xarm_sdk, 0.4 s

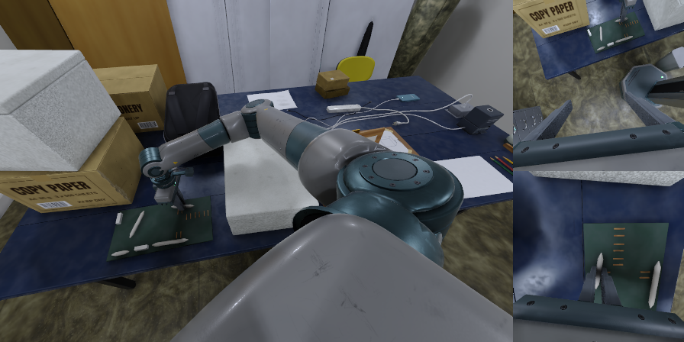R 571 -92 775, -1 0 -100, -75 67 0, 12. L 373 415 1113, 21 -22 -95, -71 -70 0, 128. Base. Head -45 52. Camera 108 -51 1450, 44 -44 -78, -70 -71 0
right.set_servo_cartesian([571.0, -91.7, 775.0, 179.9, -0.3, -131.8])
right.set_gripper_position(81)
left.set_servo_cartesian([372.8, 415.3, 1113.0, 179.9, -17.5, -45.4])
left.set_gripper_position(850)
base.move(0.0, 0.0, 0.0)
head.move(-44.6, 51.6)

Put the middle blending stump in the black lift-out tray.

right.set_servo_cartesian([570.1, -94.0, 805.5, 179.9, -0.5, -133.3])
right.set_gripper_position(61)
left.set_servo_cartesian([373.1, 415.4, 1112.9, 179.9, -17.5, -45.4])
base.move(0.1, 0.0, 0.0)
head.move(-44.5, 51.5)
